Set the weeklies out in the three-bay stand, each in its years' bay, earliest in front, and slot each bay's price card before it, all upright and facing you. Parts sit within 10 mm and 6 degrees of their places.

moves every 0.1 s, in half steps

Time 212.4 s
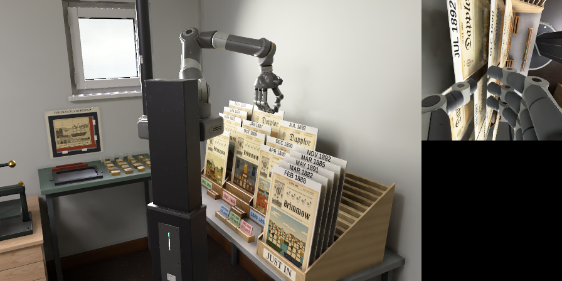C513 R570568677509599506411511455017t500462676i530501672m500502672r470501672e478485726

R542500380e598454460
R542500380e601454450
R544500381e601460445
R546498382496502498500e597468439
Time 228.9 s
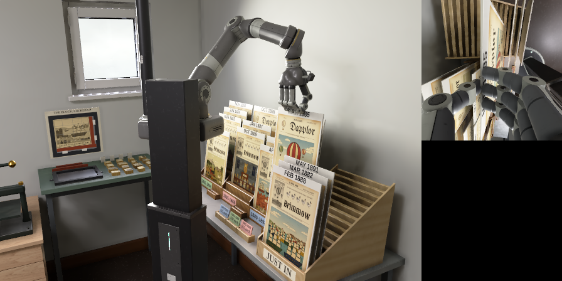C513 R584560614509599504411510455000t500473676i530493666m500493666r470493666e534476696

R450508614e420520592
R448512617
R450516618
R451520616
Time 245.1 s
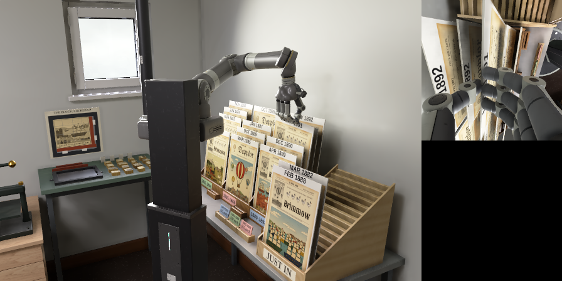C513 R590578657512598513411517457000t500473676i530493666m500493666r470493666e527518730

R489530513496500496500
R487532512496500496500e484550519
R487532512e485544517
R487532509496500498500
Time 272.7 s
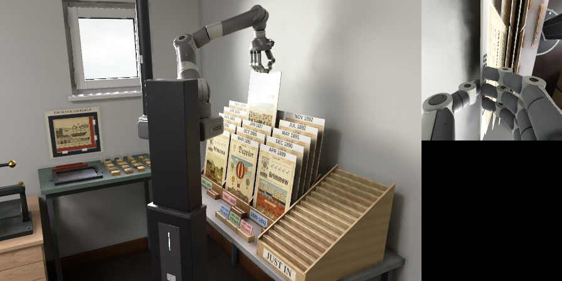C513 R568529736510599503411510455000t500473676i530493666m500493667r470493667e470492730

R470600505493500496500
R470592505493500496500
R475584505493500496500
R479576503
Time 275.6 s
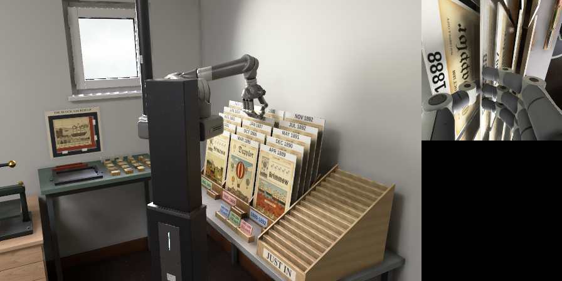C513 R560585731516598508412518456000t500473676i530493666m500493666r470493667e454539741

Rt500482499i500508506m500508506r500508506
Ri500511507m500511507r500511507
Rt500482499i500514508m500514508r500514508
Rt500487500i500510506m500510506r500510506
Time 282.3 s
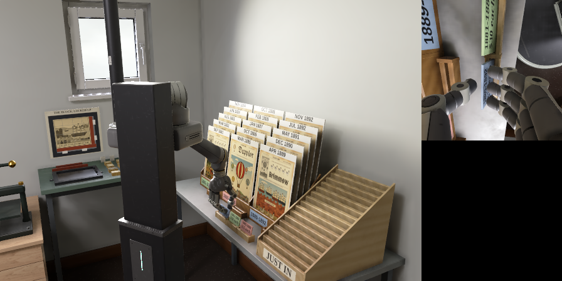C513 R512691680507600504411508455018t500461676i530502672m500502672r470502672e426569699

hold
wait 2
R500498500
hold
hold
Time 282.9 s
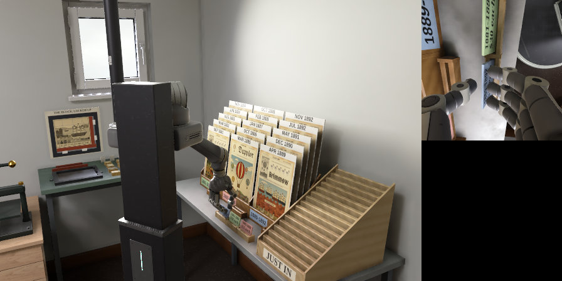C513 R512690680507600504411508455018t500461676i530502672m500502672r470502672e426568699

hold
Rt500515502i500488493m500489493r500489493
Rt500525495i500486491m500486491r500486491
Rt500526494i500487492
Rt500527491i500489492m500489492r500489492
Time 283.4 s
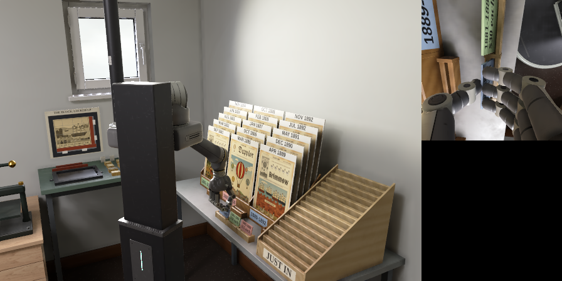C513 R511690680507600504411508455000t500472676i530494667m500494667r470494667e426568699

Rt500529488i500486490m500486490r500486490
hold
Rt500528487
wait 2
R505480503501500498500
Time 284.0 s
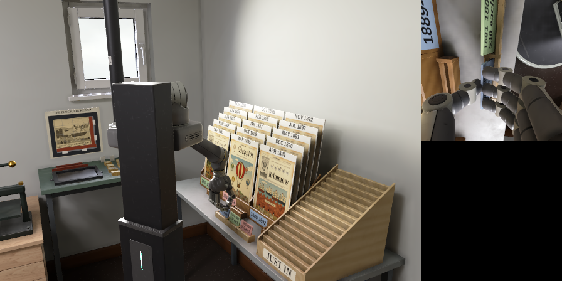C513 R511690680507600503411508455000t500473676i530494667m500494667r470494667e426568699

R512458504
R519446498502500496500
R529444483503500495500e504480506
R546448456504500491500e520502505
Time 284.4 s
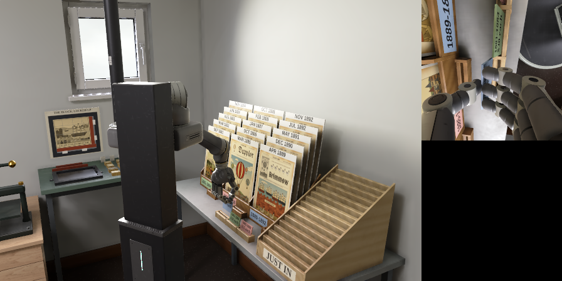C513 R517678677510599505411511455000t500473676i530493667m500493667r470493667e427562701

R563458431505500489500e544518511
R577470413505500489500e569540510
R580480406505500489500e582556505
R576488411504500491500e589558502
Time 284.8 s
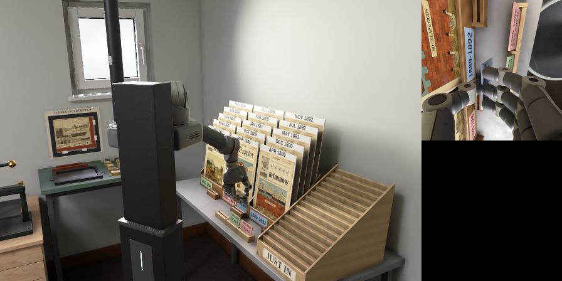C513 R533672659518598509413520456000t500473675i530493667m500493667r470493667e440570703

R568496418504500493500e602540502
R565502423504500493500e613520503
R564510425504500493500
R561514428504500493500e598534482
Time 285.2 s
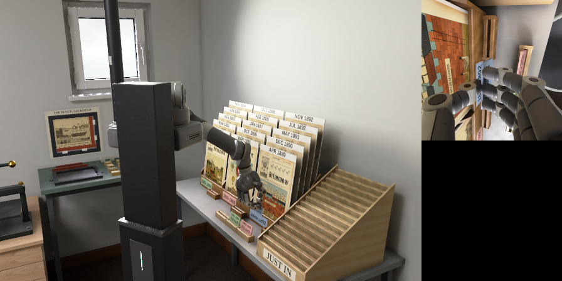C513 R548673642523597512414526456000t500473675i530493667m500493667r470493667e464578703

R559522431504500493500e605522478
R560534434504500493500e605520474
R548542448501502494500e589512473
R529542472500502496500e556504481
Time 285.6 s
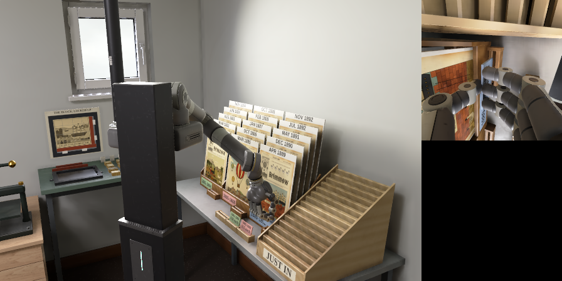C513 R560681629527595514415530457000t500473675i530493667m500493667r470493667e487582697

R513528491
R503510499
R500502500
hold
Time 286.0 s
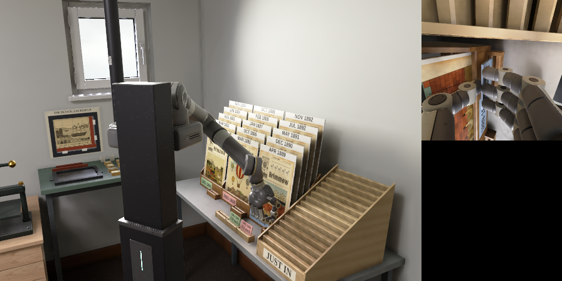C513 R561684629528595514415531457000t500473675i530493667m500493667r470493667e490583695

hold
R498504499
R498514495
R499520493
R499522497e514500494
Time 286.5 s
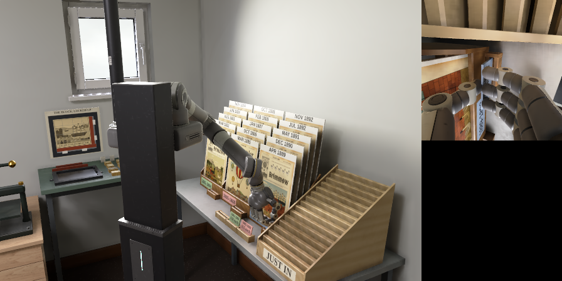C513 R561687628527595514415531457000t500473675i530493667m500493667r470493667e490584695

R500522500e520492496
R500522500e520490496
R498516499e515494496
hold
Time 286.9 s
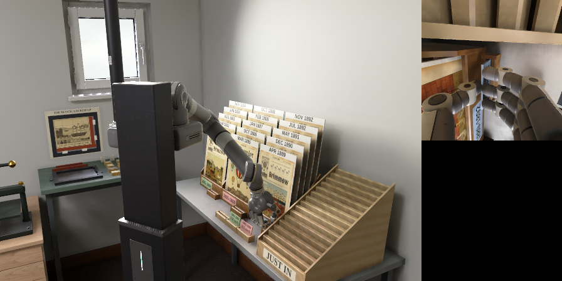C513 R561691628528595514415531458000t500473675i530493667m500493667r470493667e495583694

hold
Rt500523491i500492495m500492495r500492495
Rt500492500i500507506m500507506r500507506
R500500500t500489499i500509506m500509506r500509506
Rt500486499i500511507m500511507r500511507
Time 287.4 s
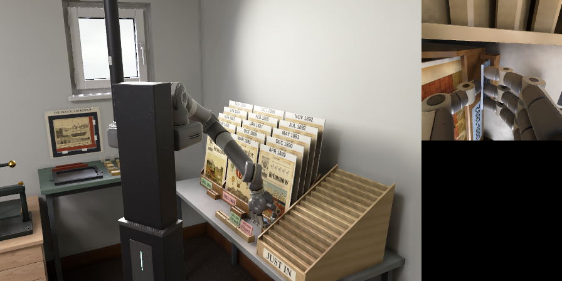C513 R560691628528595514415531457001t500471676i530495669m500495669r470495669e495583694

Rt500491500i500508505m500508505r500508505
Rt500500501i500501501m500501501r500501501
Rt500506502i500497499m500497499r500497499
Rt500511502i500496498m500496498r500496498
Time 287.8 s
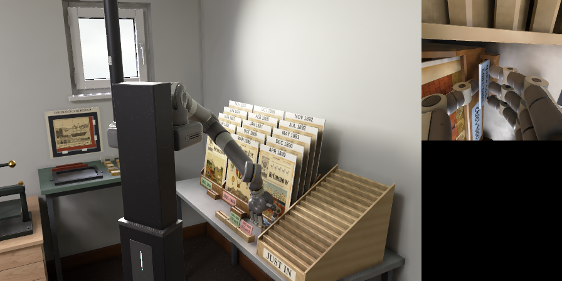C513 R560691627528595514415531457014t500466675i530503674m500503674r470503674e494583694

Rt500515501i500497498m500497498r500497498
Rt500504500i500499499m500499499r500499499
Rt500498499i500500499m500500499r500500499
Rt500491498
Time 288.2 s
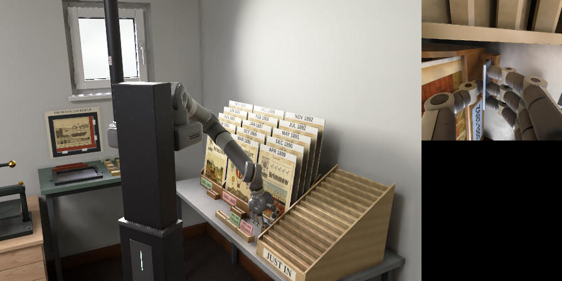C513 R561691628528595514415531457004t500474676i530500673m500500673r470500673e495583694

Rt500490498
Rt500493499
Rt500499500
Rt500503501i500501500m500501500
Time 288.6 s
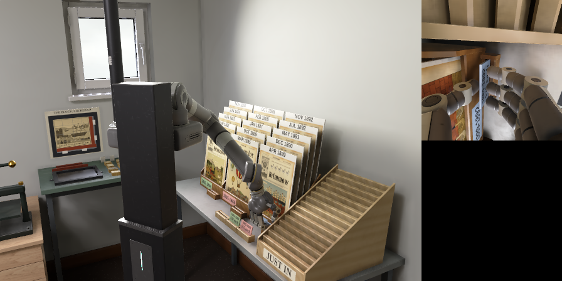C513 R560691628528595514415531457011t500466675i530501672m500501672r470501672e495583694

R500498500501500498500t500507502
R502492501504500493500t500505501r500501500
R502486501506500487500t500502501
R506488505508500484500t500499500
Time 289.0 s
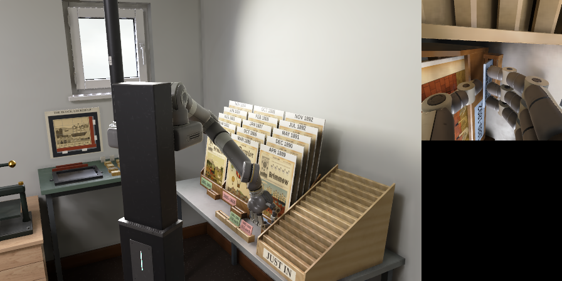C513 R561689628532593516417536458007t500471676i530501672m500501672r470501672e493583694

R511494505508500484500
R514498507506500487500
R513500506504500491500
R507500504
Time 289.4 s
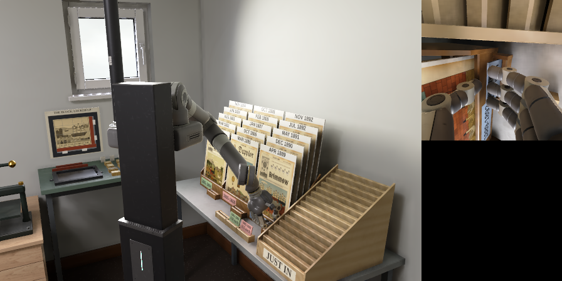C513 R564688629541589520421546460008t500470676i530501672m500501672r470501672e492585694

R502500501
hold
hold
hold
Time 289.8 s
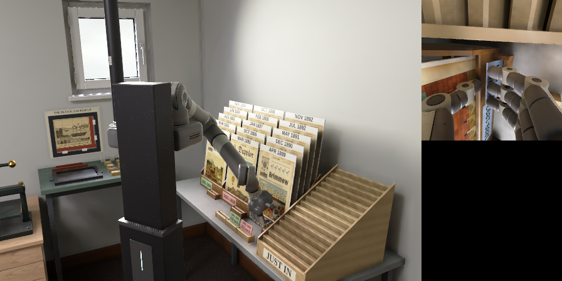C513 R564689629542589521421546460009t500470676i530501672m500501672r470501672e492585693

hold
hold
R486486497497500505500
R470472498495500511500
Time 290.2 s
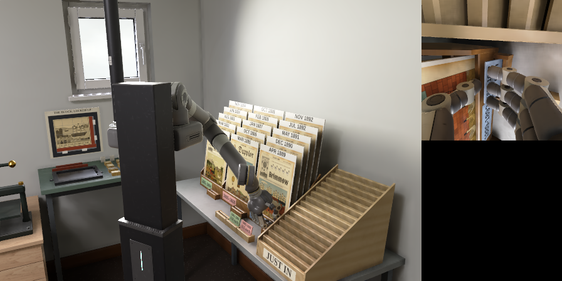C513 R563687629540589520420545460009t500470676i530501672m500501672r470501672e492584694

R451466505492500516500e479464523
R435468510488500523500e473454527
R425478516487500527500e470446530
R425488521486500529500e469446527
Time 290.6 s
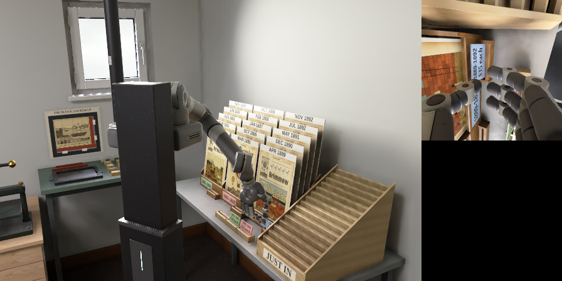C513 R551681631528595514415532458009t500470676i530501672m500501672r470501672e486574700

R432502520486498529500e477456520
R445516515488498523500e486474511
R465532507492500516500e493500501
R479540501496500509500e498516495
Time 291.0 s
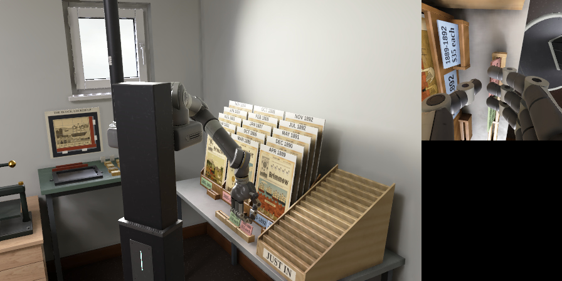C513 R537684634510599504411511455009t500470676i530501672m500501672r470502672e482569703

R489538499500500504500e499524493
R493528496
R496516498
hold
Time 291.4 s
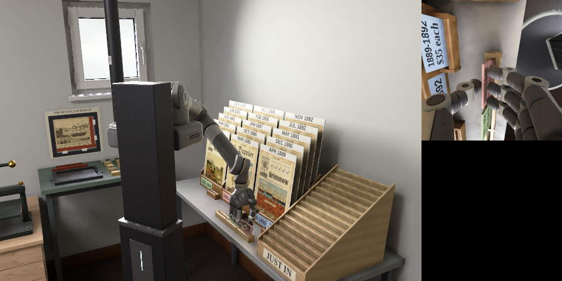C513 R535690634508600504411509455009t500470676i530501672m500501672r470502672e482573702

hold
hold
Rt500520497i500489492m500489492r500488492
Rt500526492i500486491m500486491r500486491
Rt500525491i500487491m500487491r500487491
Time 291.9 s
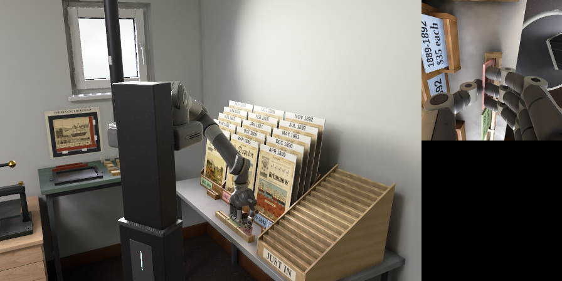C513 R535691634508600504411509455000t500476676i530497669m500497669r470497669e482573702

Rt500529486i500486490m500486490r500486490
hold
hold
hold
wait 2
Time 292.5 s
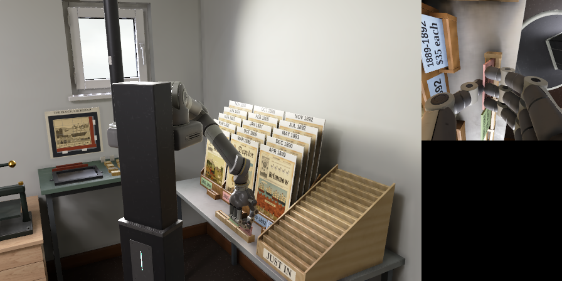C513 R535691634508600504411509455000t500477676i530497669m500497669r470497669e482573702

R504482502
R507464504
R508454511501500498500
R504450522502500496500
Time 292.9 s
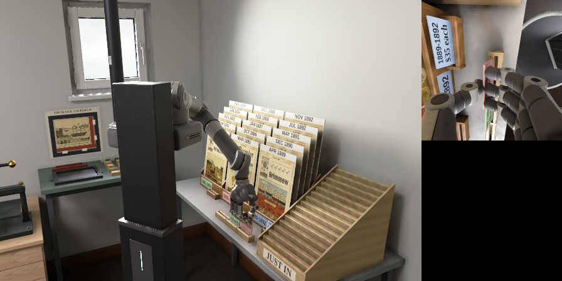C513 R536684635508600505411510455000t500477675i530497669m500497668r470497669e482568703

R497450546504500493500e454454521
R491458572504500491500e426452523
R485468593505500489500
R480478606505500489500
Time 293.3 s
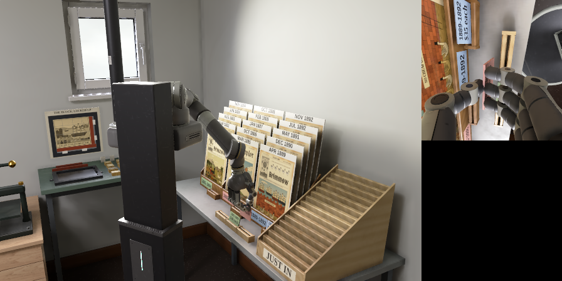C513 R535675647514599507412515456000t500477675i530497669m500497668r470497669e468557708

R479488613505500489500
R479498613505500489500e403462501
R479508613505500489500e413474495
R480516611504500491500e430480492
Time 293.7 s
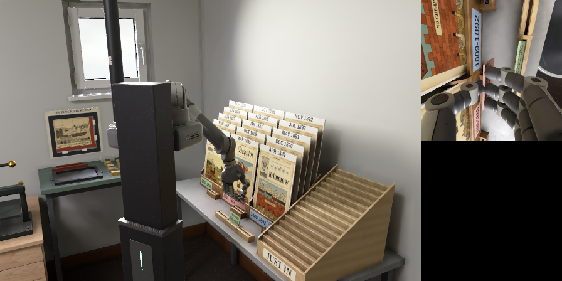C513 R530674675523597511414526457000t500477675i530497669m500497668r470497669e448547708

R486528596504500493500
R490538578504500493500
R496540547
R499534524
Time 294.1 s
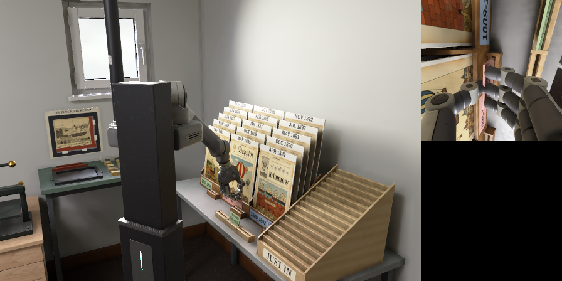C513 R528681692527595513415530457000t500477675i530497669m500497668r470497669e441548707

R503520508
hold
hold
hold
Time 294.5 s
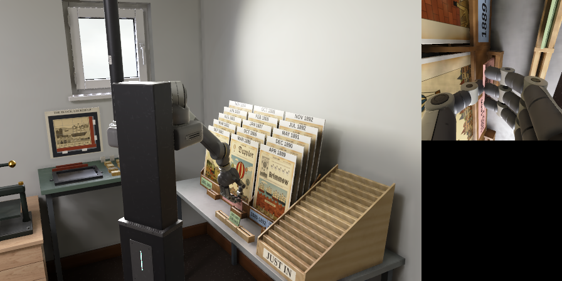C513 R528684693527595513415530457000t500477675i530497669m500497668r470497669e441550707

R504508497501500498500
R506518496
R502522496
R499522497
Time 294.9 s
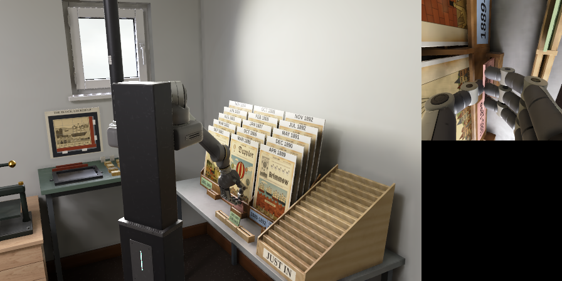C513 R529687692528595514415531457000t500477675i530497669m500497668r470497669e441554707

R496522498
R496520498
R496512498
hold
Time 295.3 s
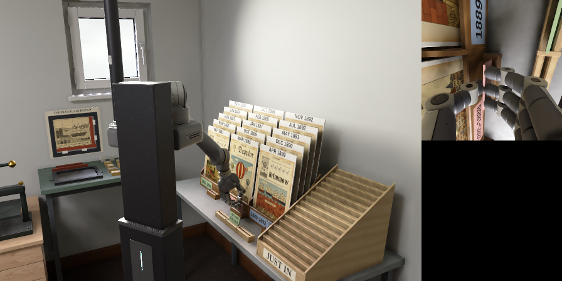C513 R529691692528595514415532457000t500477675i530497668m500497668r470497668e441557706

hold
Rt500505497i500505504m500505504r500505504
Rt500487499i500507505m500507505r500507505
Rt500483499i500508506m500508506r500508506
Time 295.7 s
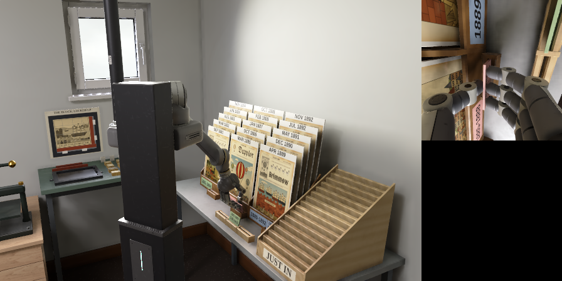C513 R528691692528595514415531457006t500472675i530501672m500501672r470501672e441557706

Rt500482499i500507505m500507505r500507505
Rt500490501i500501501m500501501r500501501
Rt500500502i500497498m500497498r500497498
Rt500508503
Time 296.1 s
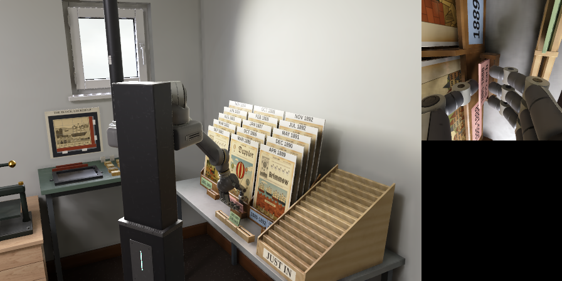C513 R528691692528595514415531457015t500465675i530503673m500503673r470503673e441557706

Rt500509503
hold
hold
hold
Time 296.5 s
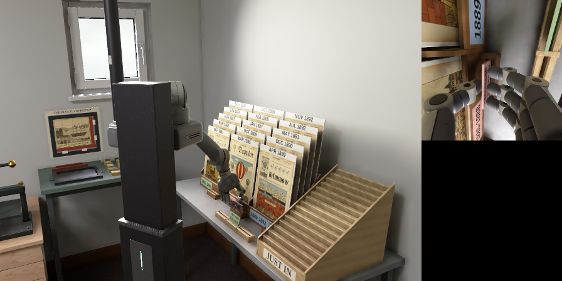C513 R528691692528595514415531457007t500472677i530502672m500502672r470502672e441557706

hold
hold
hold
hold
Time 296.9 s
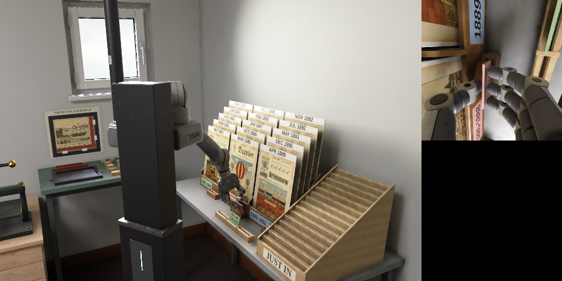C513 R528691692528595514415531457006t500472677i530502672m500502672r470502672e441557706

hold
R500494500503500495500
R502486501505500489500
R504486500508500484500
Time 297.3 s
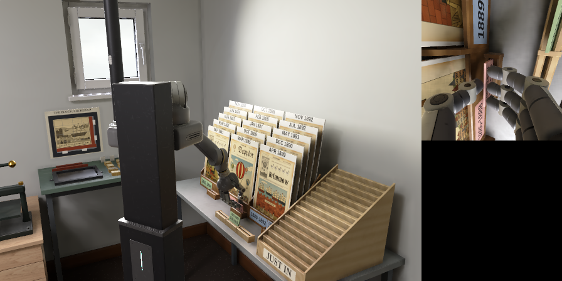C513 R529690692532594516416535458006t500472677i530502672m500502672r470502672e437559705

R509492504509500482500
R514498507507500486500
R514500507504500491500
hold
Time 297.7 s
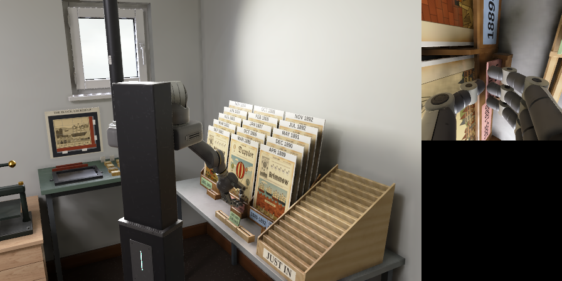C513 R531688694541589520420546460003t500476676i530502672m500502672r470501672e429565701

hold
R504502502
Re493510496
hold
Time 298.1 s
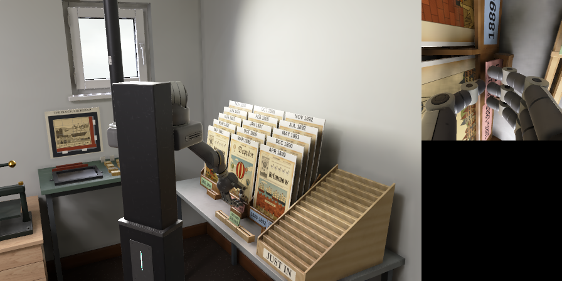C513 R531688694541589521421546460002t500477676i530502672m500502672r470501672e428566701

hold
hold
R495486488498500504500
R486470470496500509500
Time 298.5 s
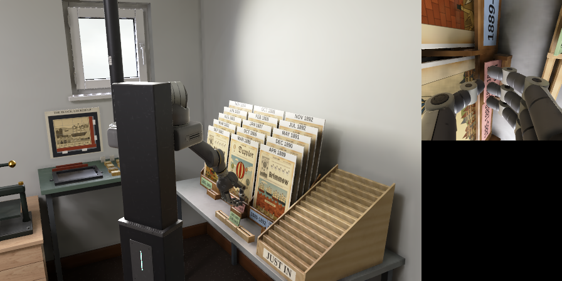C513 R530686692540590520420545460004t500474677i530502672m500502672r470501672e427565701

R482462442491500518500
R485464414487500525500
R487474395486500529500
R488488389485500530500e597486521
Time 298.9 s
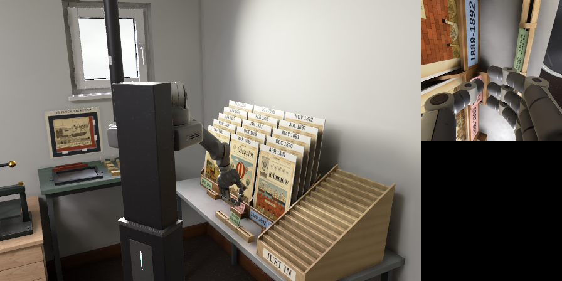C513 R527680673524597511414526457005t500474677i530502672m500501672r470501672e439556706

R489506401487500530500e596508514
R490522417487500525500
R492536449492500516500
R492542476496500509500
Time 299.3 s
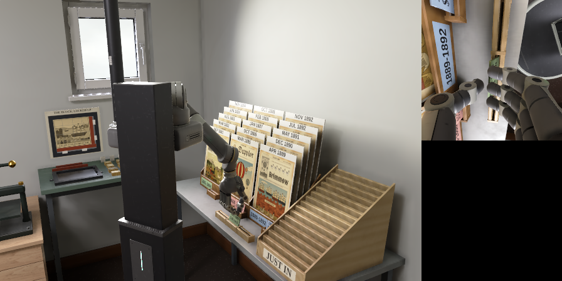C513 R525684658509599505411511455005t500474677i530502672m500501672r470501672e456560708

R491538491
R494528495
R496516498
hold
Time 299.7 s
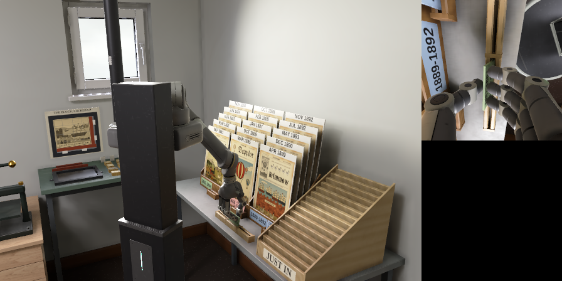C513 R523691657508600504411509455005t500474677i530502672m500501672r470501672e457564707

hold
hold
Rt500523494i500489492m500489492r500489492
Rt500527489i500486491m500486491r500486491
Rt500528487i500485490m500485490r500485490
